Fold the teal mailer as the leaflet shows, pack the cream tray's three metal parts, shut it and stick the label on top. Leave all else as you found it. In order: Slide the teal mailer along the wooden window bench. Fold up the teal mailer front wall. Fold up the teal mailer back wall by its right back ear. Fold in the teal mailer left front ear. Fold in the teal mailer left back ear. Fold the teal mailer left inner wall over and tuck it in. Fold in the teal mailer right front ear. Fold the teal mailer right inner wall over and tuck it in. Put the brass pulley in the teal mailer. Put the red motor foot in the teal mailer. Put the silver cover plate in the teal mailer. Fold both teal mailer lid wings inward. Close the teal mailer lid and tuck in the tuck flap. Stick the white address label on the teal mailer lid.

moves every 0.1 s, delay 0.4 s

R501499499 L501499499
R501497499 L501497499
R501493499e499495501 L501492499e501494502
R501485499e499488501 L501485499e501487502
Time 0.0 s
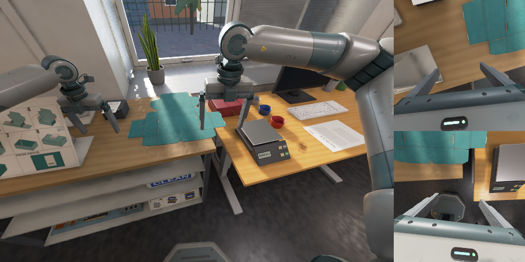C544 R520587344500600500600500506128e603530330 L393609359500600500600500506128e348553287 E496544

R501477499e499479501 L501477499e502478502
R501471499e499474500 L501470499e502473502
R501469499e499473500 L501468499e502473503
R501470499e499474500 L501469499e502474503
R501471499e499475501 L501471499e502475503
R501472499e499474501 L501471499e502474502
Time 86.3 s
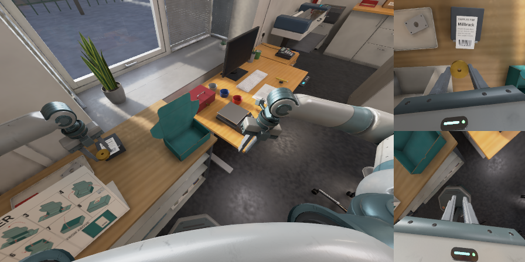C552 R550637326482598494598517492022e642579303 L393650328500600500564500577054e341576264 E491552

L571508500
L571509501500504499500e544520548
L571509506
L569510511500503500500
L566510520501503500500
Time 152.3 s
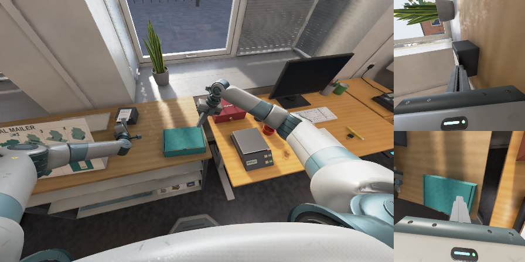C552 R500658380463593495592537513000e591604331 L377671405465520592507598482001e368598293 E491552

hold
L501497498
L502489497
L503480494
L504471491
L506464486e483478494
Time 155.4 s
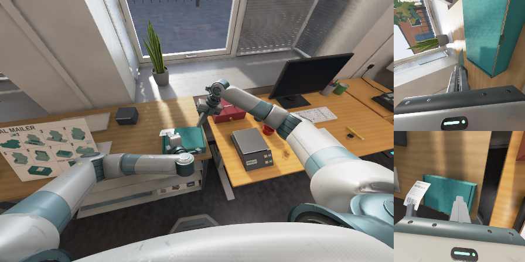C552 R500659380463593495592537513000e591604330 L465650360460541582506590458000e411627297 E491552

hold
hold
hold
hold
hold
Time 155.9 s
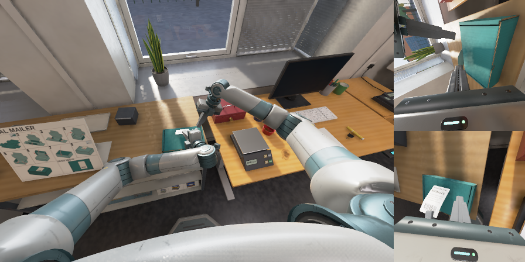C552 R500659380463593495592537513000e590604330 L481651363460548578507587451000e425630298 E491552

hold
L498499499
hold
hold
hold
R492501499 L499506497499500499500
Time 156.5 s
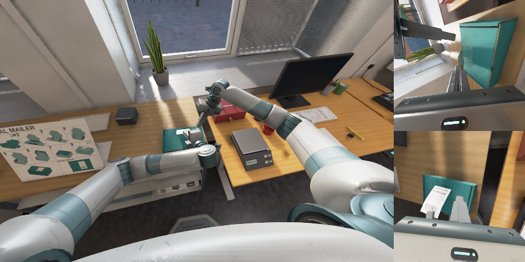C552 R500659380463593495592537513000e591604330 L481651363461548578507587451000e425630298 E491552

R485502499 L499513496497501499500
R476505499500501500500 L499519494
R470506499 L499521494498501500500
R466509498 L499522493
R464510497 L500522493499501500500
R465513496500501500500 L500521494
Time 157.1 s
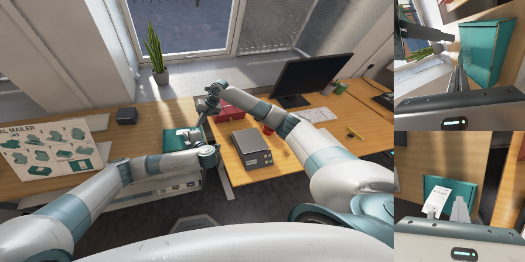C552 R497659380463593495592537513000e588604331 L481654362461550578507586449000e424631296 E491552

R467514495 L500520495
R472514495 L500519495
R477513495 L500517495
R485512497 L499511496
R492511498
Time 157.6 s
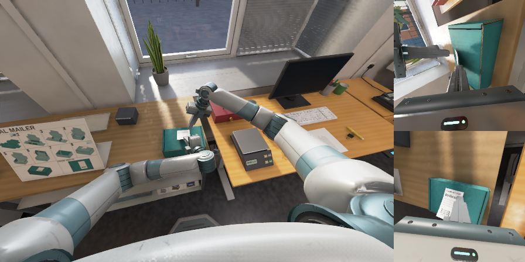C552 R484664379463593495592537512000e576607333 L481663360462551577507585448000e424635292 E491552

R497511498
R500511498
R500508498 L500500498
R500503497
R501495489e506498500
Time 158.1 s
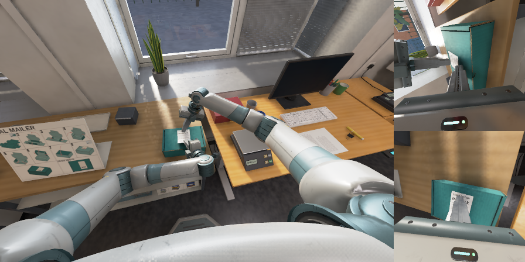C552 R477669378463593495592537512000e571610332 L482668359462551578507585448000e424636290 E491552

R502488481
R503490475
R503495476
R503506482
R502511489
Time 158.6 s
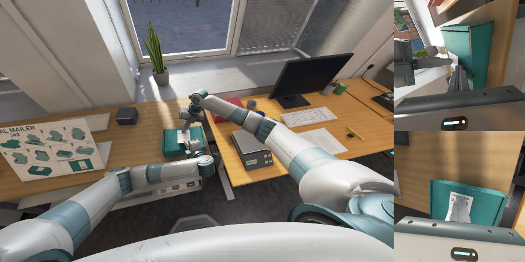C552 R477670376463593495592537512000e573610332 L482668359462551578507585448000e424636290 E491552

R500510494
L499499499500500500510
L499497499500500500509
R499504498500500500500 L499495499
hold
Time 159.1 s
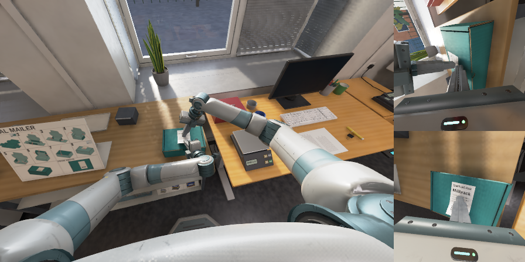C552 R478671370463593495592537512000e576612330 L482669359462551577507585447000e424636290 E491552

L500495498
L500495493
L501494489
L501493486
L501493484e501506492
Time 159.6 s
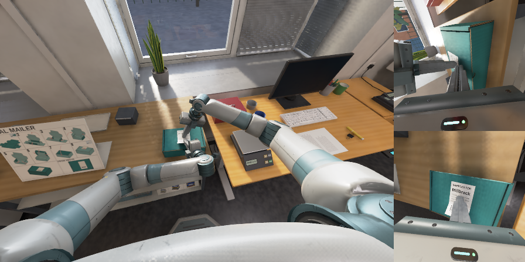C552 R478671370463593496592537512000e576613329 L481668360462551577507585447009e424636291 E491552

L497490478e499514481
L490487473499501499500e494520470
L477484473495504497500e477522460
R499500497 L464484478491509494503e461519455
R500491492 L453484485488512492500e443508461
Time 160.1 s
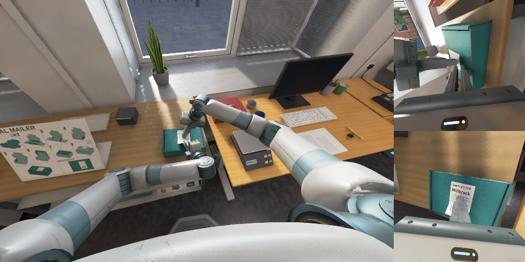C552 R478672370463593496592537512000e576613330 L482666355463551577507585447009e424638288 E491552

R501482486 L448484489486514491509
R502482478 L445483491485514489500
R503488474 L444482492484512487520
R503501477 L443482495484506485500
R502508484 L444482498485500483522
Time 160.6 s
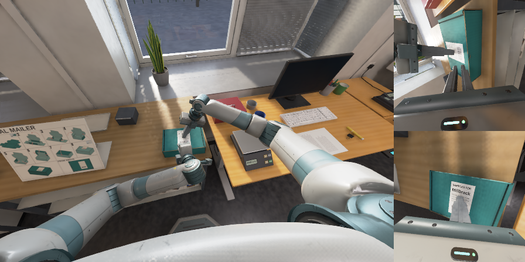C552 R478671369463593496592537512000e577613329 L470660346474562574507578437020e408644273 E491552

R501513491 L445482501485495482500
R501514494 L447483503486493481517
R501511496 L450484503486492482500
R501503498 L455486503488493484500
R505487498 L469489501492495489500
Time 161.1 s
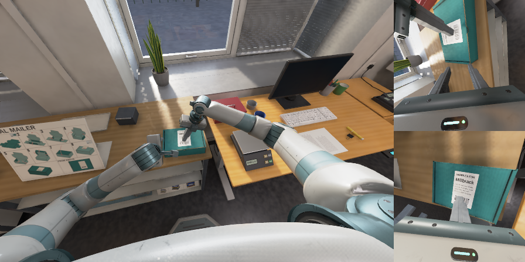C552 R479669361463593496592537512000e581614327 L448654345496580560513560421063e381633266 E491552

R511472498500500500515
R526462499
R541461500500500500527
R554466499e547478497
R561470499500500500517
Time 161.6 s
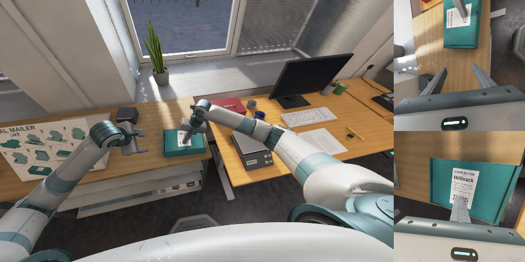C552 R481669360463593496592537512006e583614327 L430648346510588546532541415080e368625261 E491552

R564472500
R565474500499500500518
R565474500
R564475499499499500512
R559477499
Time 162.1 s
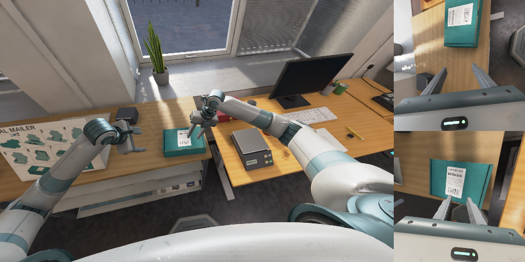C552 R498656360463593496592537512050e600606325 L429648346510588546533541415080e368625261 E491552

R551480499
R534486499
R518492499
hold
hold
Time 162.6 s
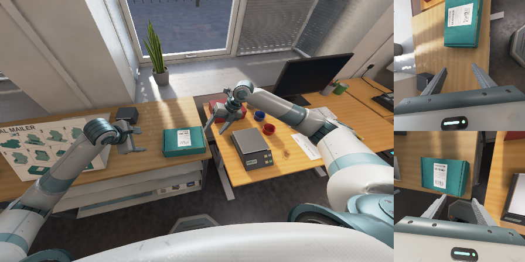C552 R523646360463593496592538512080e620597317 L429648346510588546533541415080e367625261 E491552

hold
L500499499
hold
hold
hold
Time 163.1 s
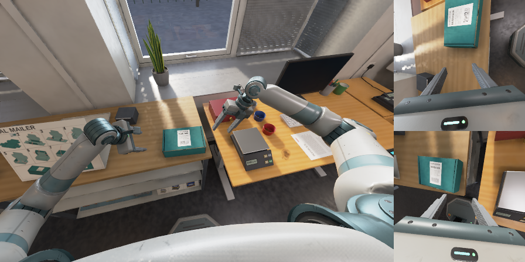C552 R529643360463593495592538512080e623595315 L429648346510588546533541415080e368625261 E491552

hold
hold
hold
hold
hold
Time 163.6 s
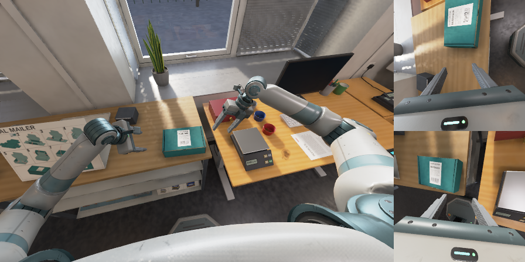C552 R529643360463593495592537512080e623595315 L429648346510588546533541415080e367625261 E491552

hold
hold
hold
hold
hold
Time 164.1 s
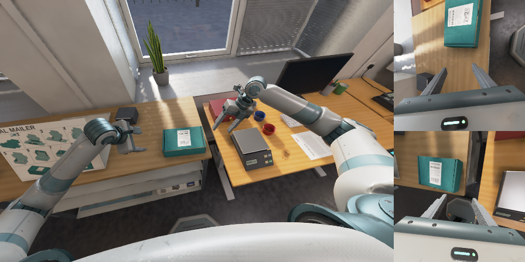C552 R529643360463593495592537512080e623595315 L429648346510588546533541415080e367625261 E491552

done
